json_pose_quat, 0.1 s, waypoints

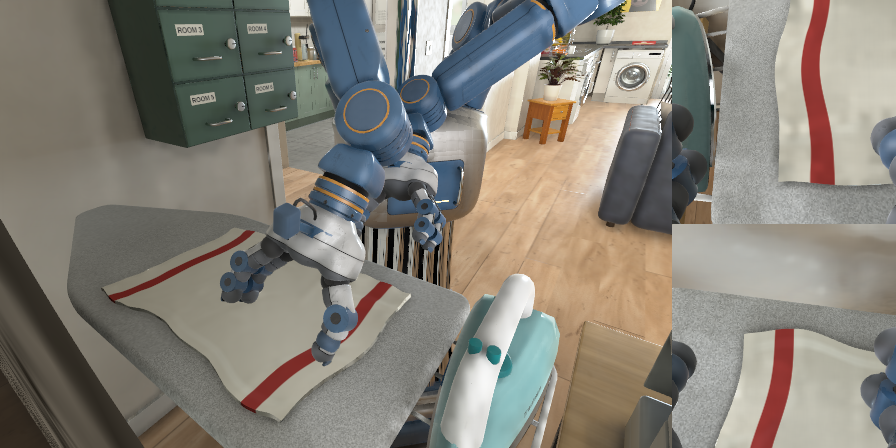R 653 -340 998, 35 -53 -77, -69 -71 18, 93, tips 0 -59 116, 15 57 118, -15 57 118. L 503 -183 999, 62 -40 -67, -68 -71 -20, 93, tips 0 59 116, 15 -57 118, -15 -57 118. Camera 958 -319 1254, -88 11 -46, 15 99 -4
{"right": {"position": [0.653, -0.340, 0.998], "rotation": [0.201, 0.883, -0.327, 0.271], "gripper": 0.093, "thumb": [0.000, -0.059, 0.116], "index": [0.015, 0.057, 0.118], "middle": [-0.015, 0.057, 0.118]}, "left": {"position": [0.503, -0.183, 0.999], "rotation": [0.060, 0.834, -0.377, 0.399], "gripper": 0.093, "thumb": [0.000, 0.059, 0.116], "index": [0.015, -0.057, 0.118], "middle": [-0.015, -0.057, 0.118]}}

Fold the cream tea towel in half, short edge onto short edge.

{"right": {"position": [0.654, -0.343, 0.982], "rotation": [0.199, 0.884, -0.321, 0.275], "gripper": 0.073, "thumb": [0.000, -0.048, 0.116], "index": [0.015, 0.045, 0.118], "middle": [-0.015, 0.045, 0.118]}, "left": {"position": [0.505, -0.183, 0.983], "rotation": [0.060, 0.831, -0.377, 0.406], "gripper": 0.072, "thumb": [0.000, 0.047, 0.116], "index": [0.015, -0.045, 0.118], "middle": [-0.015, -0.045, 0.118]}}
